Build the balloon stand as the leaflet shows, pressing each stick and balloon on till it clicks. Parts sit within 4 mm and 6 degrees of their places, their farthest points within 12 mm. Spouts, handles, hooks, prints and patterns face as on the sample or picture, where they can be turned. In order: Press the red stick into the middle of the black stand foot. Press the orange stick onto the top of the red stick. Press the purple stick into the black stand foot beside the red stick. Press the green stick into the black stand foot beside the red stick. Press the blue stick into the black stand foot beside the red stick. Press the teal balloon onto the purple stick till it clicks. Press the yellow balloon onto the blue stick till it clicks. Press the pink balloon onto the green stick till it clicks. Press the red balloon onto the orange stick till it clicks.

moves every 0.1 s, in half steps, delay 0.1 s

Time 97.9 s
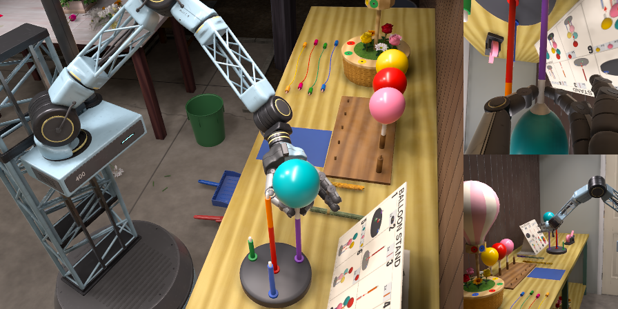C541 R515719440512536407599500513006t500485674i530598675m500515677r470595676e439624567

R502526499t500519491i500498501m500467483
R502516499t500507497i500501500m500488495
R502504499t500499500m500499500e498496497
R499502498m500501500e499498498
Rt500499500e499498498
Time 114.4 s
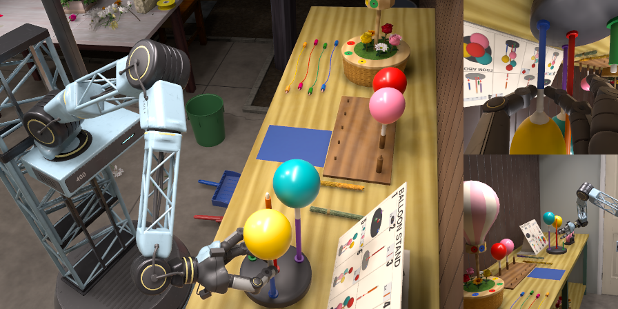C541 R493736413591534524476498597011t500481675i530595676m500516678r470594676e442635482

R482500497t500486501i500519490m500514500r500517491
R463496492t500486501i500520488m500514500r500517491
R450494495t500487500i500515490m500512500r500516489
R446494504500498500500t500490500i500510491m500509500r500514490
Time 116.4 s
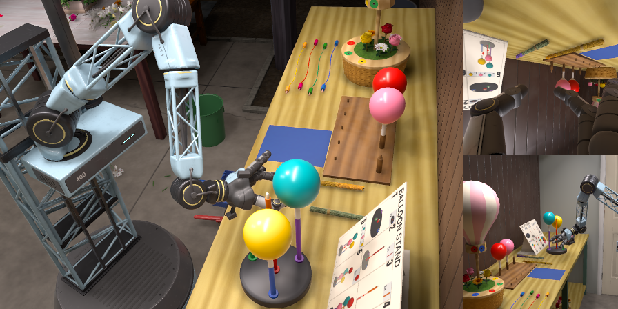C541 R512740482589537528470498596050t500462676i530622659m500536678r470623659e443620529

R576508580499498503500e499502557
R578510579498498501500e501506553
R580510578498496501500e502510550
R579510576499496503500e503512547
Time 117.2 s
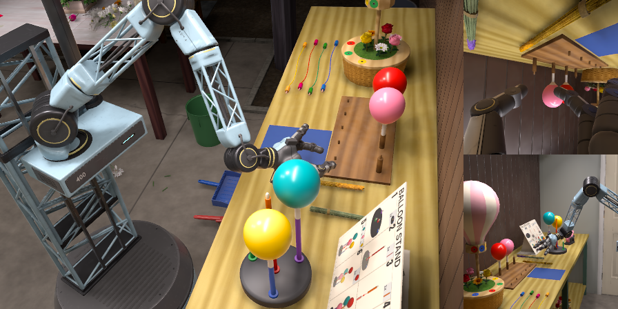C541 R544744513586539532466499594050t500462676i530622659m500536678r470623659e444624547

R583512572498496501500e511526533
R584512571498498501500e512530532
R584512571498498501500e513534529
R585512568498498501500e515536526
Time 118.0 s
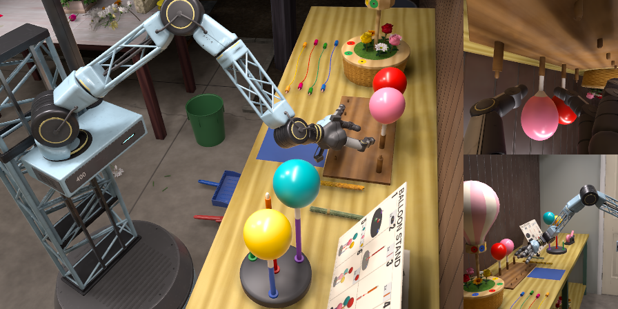C541 R580750542584541535462499592050t500462676i530622659m500536678r470623659e450638559

R523502507500500500500
R507502500
hold
hold
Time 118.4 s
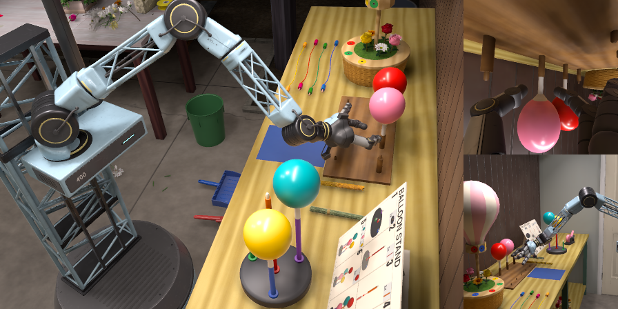C541 R584751544584541535462499592050t500462676i530622659m500536678r470623659e452642559

R516502507t500501500i500502498m500499500r500502498
R534506514t500504500m500495500
R545508520
R544508518t500505500i500503497m500495500
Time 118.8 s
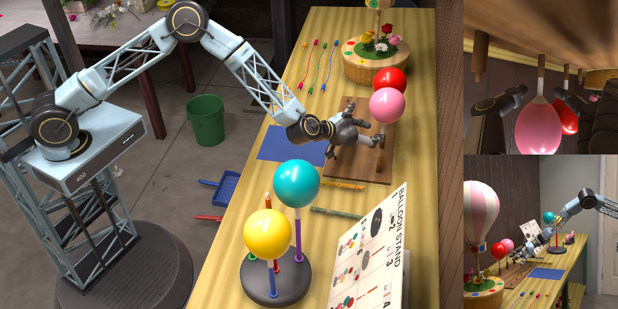C541 R588752546584541535462499592046t500464676i530622660m500534678r470622659e453644559

R537506515t500504500m500496500
R531504512t500504500m500496500
R517502506t500504500m500496500
Rt500504500m500496500
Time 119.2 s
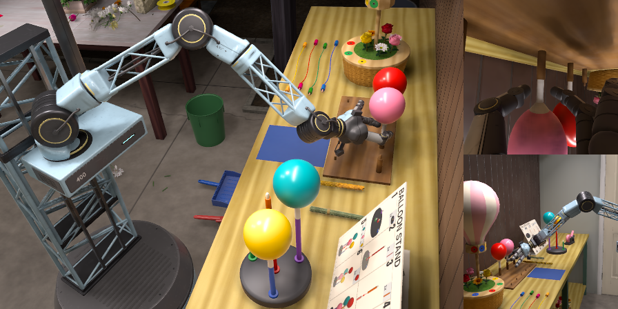C541 R596754549584541535462499592035t500469676i530621660m500528678r470622659e456650558

Rt500504500m500496500
Rt500504500m500496500
Rt500504500m500496500
Rt500504500m500496500
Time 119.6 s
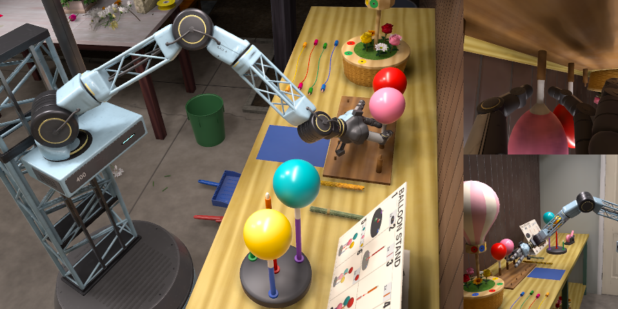C541 R596754549584541535462500592024t500475675i530621660m500522678r470622659e456650558

Rt500504500m500496500
Rt500504500m500496500
Rt500504500m500496500
Rt500504500m500496500
Rt500504500m500496500
Rt500504500m500496500
Rt500504500m500496500
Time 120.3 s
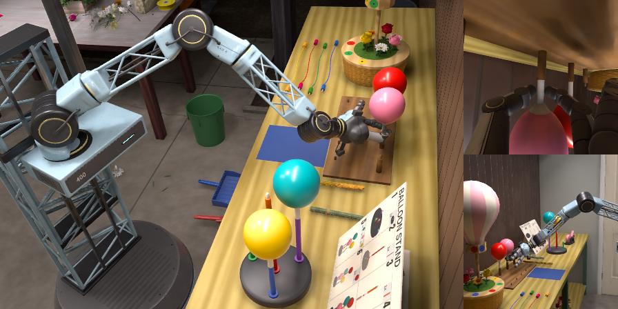C541 R596753549584541535462500592013t500480675i530621660m500516678r470622659e456650558

Rt500504498i500503497m500493497r500502498
R500496500t500514493i500500499m500476488r500499501
R500484500t500524488i500497503m500462478r500496504
R498468501t500526487i500494505m500459475r500493506
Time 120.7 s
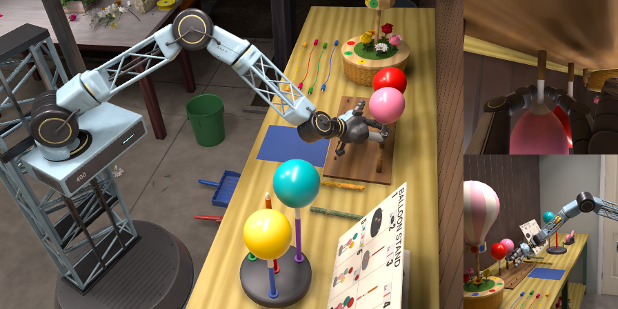C541 R596753549584541535462500592008t500483675i530620661m500514677r470621660e456650558

R496462498t500526487i500494505r500491507
R494466494500502500500i500493505r500492506
R486464488i500494504r500494504
R469460479500504500500i500496503
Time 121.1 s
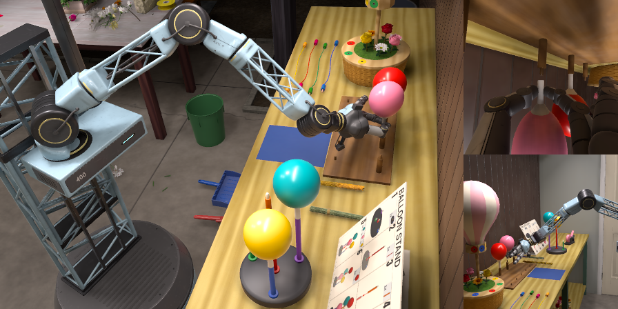C541 R596747549584541535462500593005t500485674i530612667m500513677r470612667e454645558

R449454461500508500500i500495503r500496502e469442507
R431456448500510500500r500495503e463436508
R422464440500512500500i500498501r500494504e463438504
R418474433500514500500i500497501r500494503e465444500
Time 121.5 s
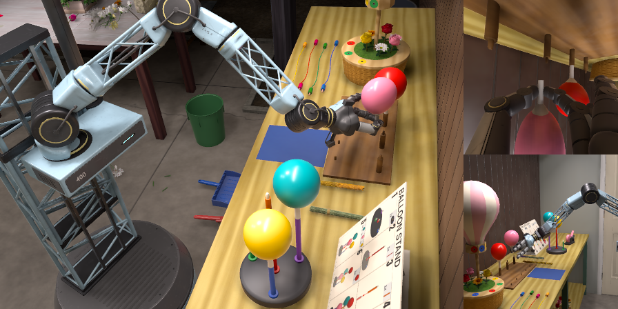C541 R586738541586541530467500594004t500485674i530606671m500512677r470607671e448633559

R418484433500514500500e468452498
R416490434500514500500i500496502r500498501e471460499
R415496432500514500500i500494503r500497501
R416502429500514500500
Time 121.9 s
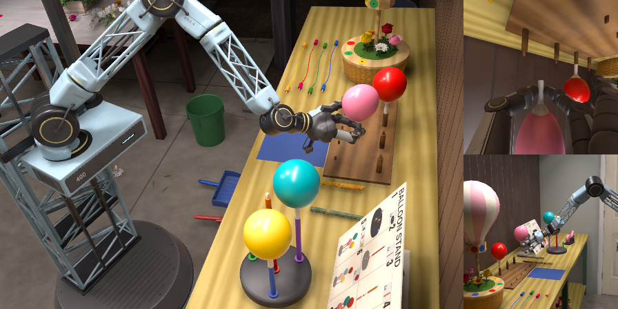C541 R568733527589541522477500597004t500485674i530603673m500512677r470601674e440622559

R417506428500514500500
R417510428500514500500t500524488i500497501r500496501
R417510428500514500500e491486493
R417512428500514500500i500497501
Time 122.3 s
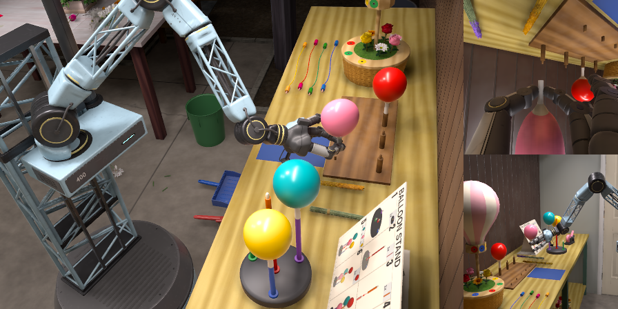C541 R548734510591540511488500599004t500485674i530596676m500512677r470596676e436616556

R419514432500514500500
R418514430500514500500
R418514430500514500500
R420514429500514500500
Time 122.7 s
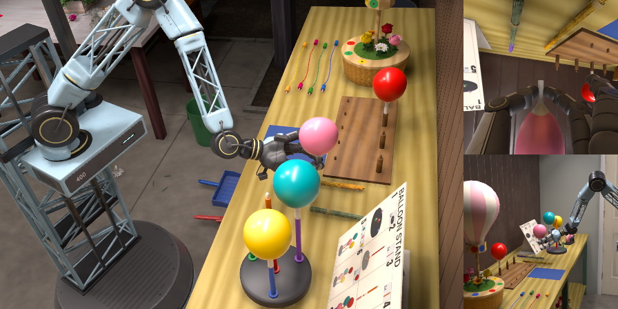C541 R533737497591540503497500600004t500485674i530595676m500512677r470594676e436615554

R420512429500514500500e507502480
R419510427500516500500
R421508426501516502500
R422506425501516502500
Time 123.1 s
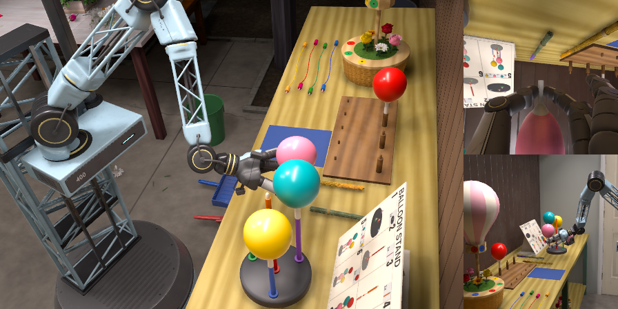C541 R516739482591540494507499600004t500485674i530594676m500512677r470594676e437615549

R424502424498516501500
R424500424498516501500e507502468
R426498423501516502500
R428494419501516502500
